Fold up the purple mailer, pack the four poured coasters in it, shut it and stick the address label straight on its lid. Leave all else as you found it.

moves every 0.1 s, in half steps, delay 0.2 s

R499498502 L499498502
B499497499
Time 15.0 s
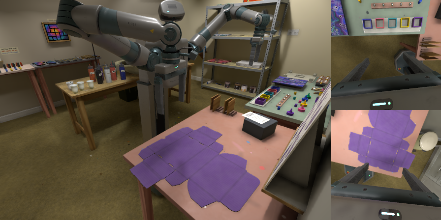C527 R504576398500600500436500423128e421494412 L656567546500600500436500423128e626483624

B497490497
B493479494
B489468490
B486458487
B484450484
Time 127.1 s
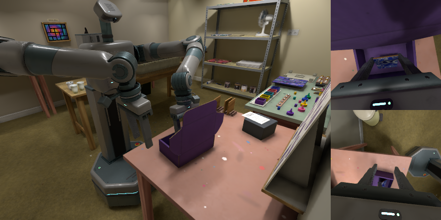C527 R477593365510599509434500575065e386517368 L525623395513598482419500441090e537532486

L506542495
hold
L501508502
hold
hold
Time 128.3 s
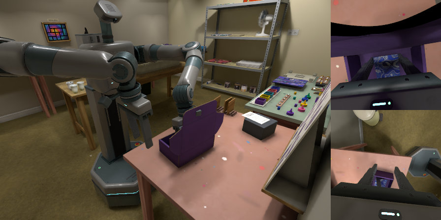C527 R477593365510599509434500575065e386517368 L526631393515597480419500441109e536536485

L499496503
hold
hold
hold
hold
L502498504497500499500
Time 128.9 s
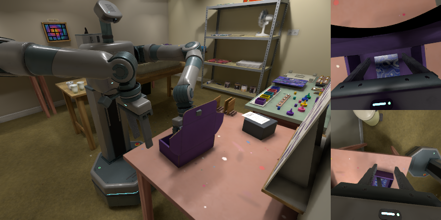C527 R477593365510599509434500575065e386517368 L526631393515597480419500441118e536536485

hold
hold
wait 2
L496478511
L491454518
L483412530
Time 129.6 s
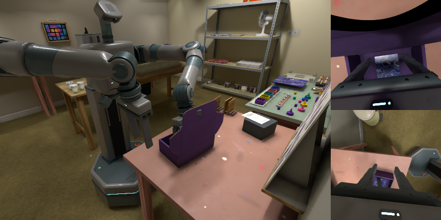C527 R477593365510599509434500575065e386517368 L526631393515597479419500441118e537535485

L479384543
L492376568
L514390595499500498500
L547426622e560436613
L571460641497500499500
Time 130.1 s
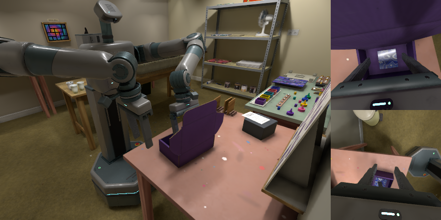C527 R477593365510599509434500575065e386517368 L524612401516596478419500441118e542520495

L587484649497500499500
L592494651497500499500
L592494651498498496500e559496656
L590496652498496496500e549498663
L586494654496494495500e537504662
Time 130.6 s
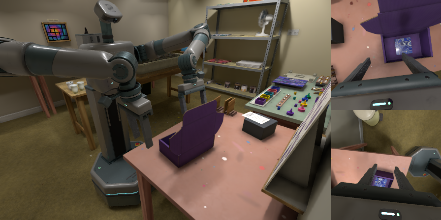C527 R477593365510599509434500575065e386518368 L539604430517595476419500442118e556514526

L585494655496490495500e529512668
L583494655496488495500e519518670
L583496655495484494500e507520674
L581496656495482494500
L579494657495480494500
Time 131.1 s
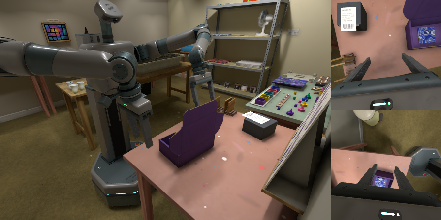C527 R477593365510599509434500575065e386518368 L558603461522594473422500437118e562516563

L577494652495480494500
L572494643495482494500e467548655
L559496618495486494500e466542625
L542496588496488495500
L524498551
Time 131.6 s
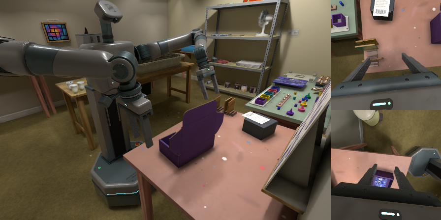C527 R477593366510599509434500575065e386518368 L574602493529591472431500427118e557525598

L511498523
hold
hold
hold
hold
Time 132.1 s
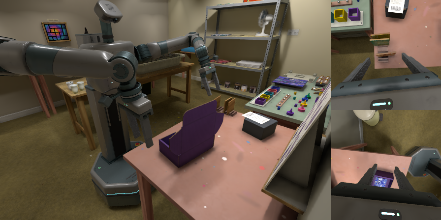C527 R477593366510599509434500575065e386518368 L579602502532591472434500425118e555528605

hold
hold
L496498497
hold
hold
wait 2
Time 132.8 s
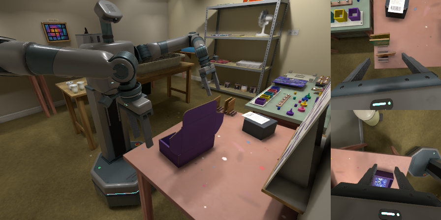C527 R477593366510599509434500575065e386518368 L578602501532591472434500425118e555528604

L503508496
L506522490
L511538486
L514546482e516522473
L515546484e515526475
L514538487
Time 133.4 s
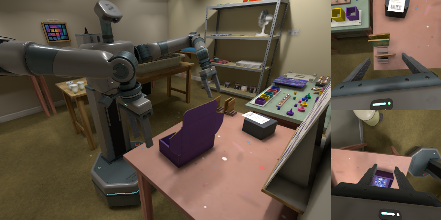C527 R477593366510599509434500575065e386518368 L580608499532591472434500425118e556529601

L507524492
hold
hold
hold
L498498501500498500460
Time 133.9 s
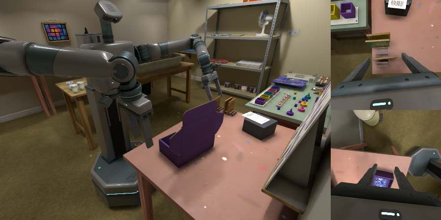C527 R477593366510599509434500575065e386518368 L582613497532591472434500425118e558532599

L498498501500498500460
L498498501500500500460
L498498501500500500490
L498498501500500500490
L498498501500500500490
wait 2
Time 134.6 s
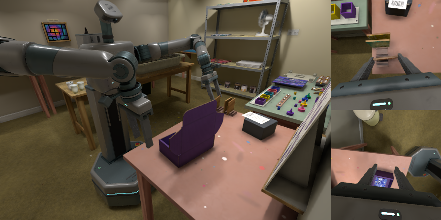C527 R477593366510599509434500575065e386518368 L582613497532591472435500424089e558532599

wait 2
L498476501
L498448501
L498404501
L493374494e492454502
L472370469504506503500e501438469
L447390435507512506500e511426426
L419432399511518508500e521428381
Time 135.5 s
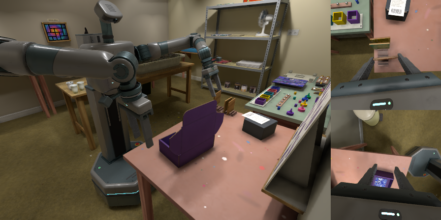C527 R477593366510599509434500575065e386517368 L581595496531591472434499425089e556526600

L403470376513520509500e524434351
L393496363514522511500e522446332
L389504360512522512500e514456325
L391508359510518511500e503464324
L394506360509516509500e492474324
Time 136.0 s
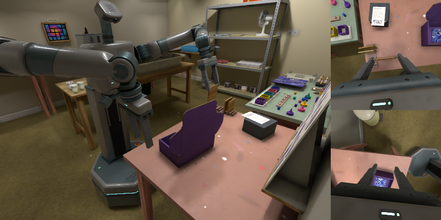C527 R477593365510599509434500575065e386518368 L565587475523595477425501433089e560512571

L397506358508510507500e482482323
L400504355505508506500e471488323
L402506354505504506500e461496324
L404506353e450500329
L406506354504500505500e438506332
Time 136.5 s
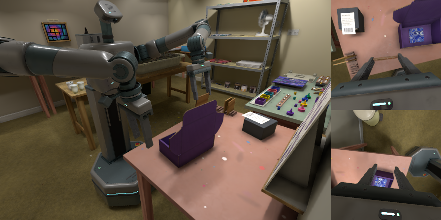C527 R477593365510599509434500575065e386517368 L544589445515597482420501440089e556507534

L407506356
L410516361504500503500
L418532373502500504500
L441564408
L467592449e473560433
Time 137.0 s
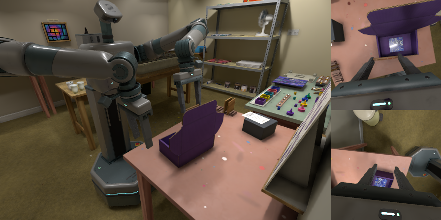C527 R477593365510599509434500575065e386517368 L524591414512598486420501441089e542510500

L489598481
L499584498
L503560501
L505542497
L515528484499500498500
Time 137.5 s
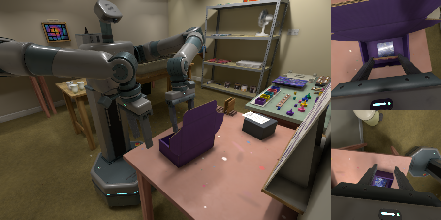C527 R477593365510599509434500575065e386517368 L518610404510598486420500441089e539520491

L524524471496500497500
L532534460496500495500
L534546455493500494500
L531558459493500494500
L527566467491500495500
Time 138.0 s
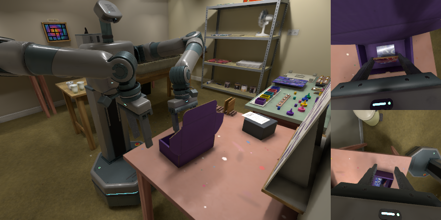C527 R477593365510599509434500575065e386517368 L522615399512598485419501441089e537526487

L519568480492500497500
L513560485492500497500
L506542495
L504522498
hold
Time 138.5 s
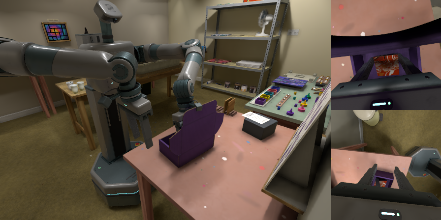C527 R477593365510599509434500575065e386517368 L527627393515597481419501441089e536535484

hold
hold
L499502503496500500529
hold
hold
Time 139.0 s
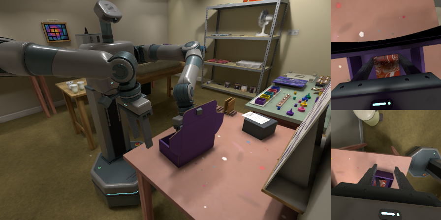C527 R477593365510599509434500575065e386517368 L527629392516597480419501441089e536535484

hold
hold
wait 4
L503496505
hold
hold
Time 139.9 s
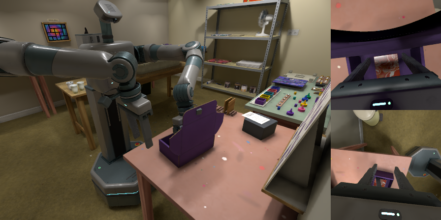C527 R477593365510599509434500575065e386517368 L527629392516596479419500441118e536535485

L501498502
hold
hold
hold
L494478512
L487452519
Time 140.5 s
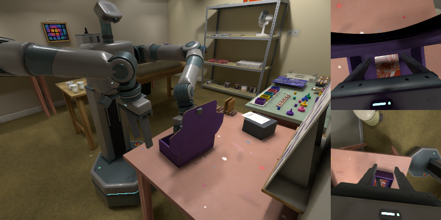C527 R477593365510599509434500575065e386517368 L527629392516596479419500441118e537535485

L478410533e508436521
L474384548e512416534
L496380575
L526396601500500500500
L565432622499498498500
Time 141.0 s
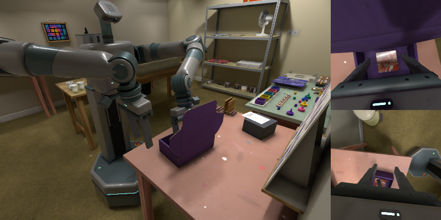C527 R477593365510599509434500575065e386518368 L524615398516596478419500441118e539522492

L592462633497500499500
L608486639497500499500e573484645
L613494639497500499500e567494650
L611494640496498497500
L609494641496496497500
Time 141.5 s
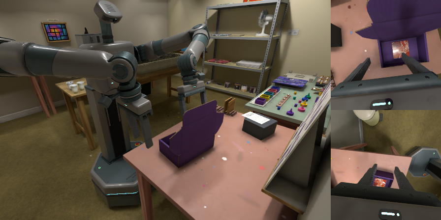C527 R477593365510599509434500575065e386518368 L539604423517596476419500441118e554514520

L610494643496494495500
L610494643496494495500e528514657
L607494642495492494500
L605494643495490494500
L605494641495488494500
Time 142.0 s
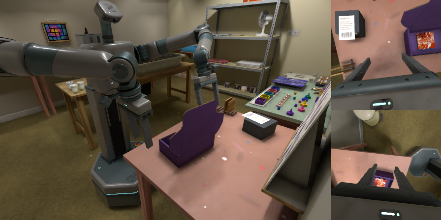C527 R477593365510599509434500575065e386518368 L562603452520594473421500439118e562516554

L604496643495488494500e492532650
L602496640495488494500e483532645
L596494632495488494500e478532630
L578496609495490494500e478532599
L558494581
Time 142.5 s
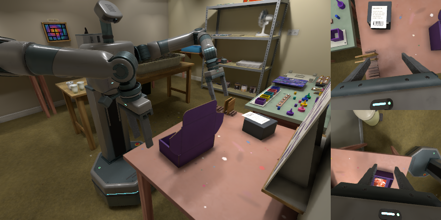C527 R477593366510599509434500575065e386518368 L586602484527592470426500432118e560523587

L533496546498496496500
hold
hold
hold
hold
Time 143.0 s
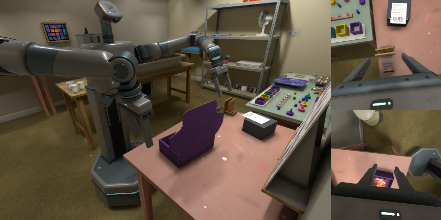C527 R477593366510599509434500575065e386518368 L594602494530591470429500430118e558526597

hold
hold
L496498500
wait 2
L497498499
hold
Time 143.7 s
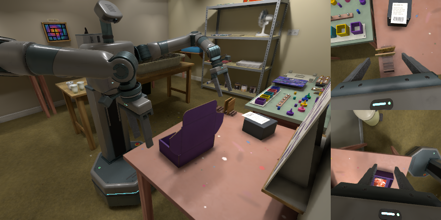C527 R477593366510599509434500575065e386518368 L594602494530591470429500430118e558526597

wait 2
L504510498500502500500
L508522494
L515540489
L517548485500502500500
L515548484
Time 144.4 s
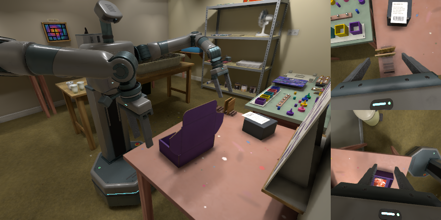C527 R477593366510599509434500575065e386518368 L596605493529591470428500431118e558527595

L511540486
L506524490
L503510496
L500502500
hold
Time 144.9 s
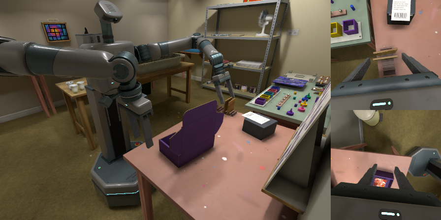C527 R477593366510599509434500575065e386518368 L598613490529591470428500431118e560530591

hold
hold
L498498501500500500460
L498498501500500500460
L498498501500500500460
L498496501500500500490
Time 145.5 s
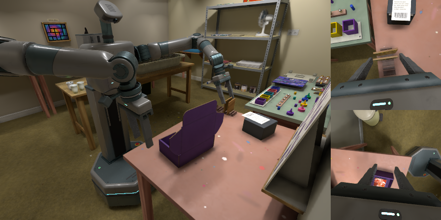C527 R477593366510599509434500575065e386518368 L598613490529591469428500431089e560530591

L498496501500500500490
L498496501500500500490
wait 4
L498476501
L496448502e496480502
L496402500e492464506
L491372495e489448501
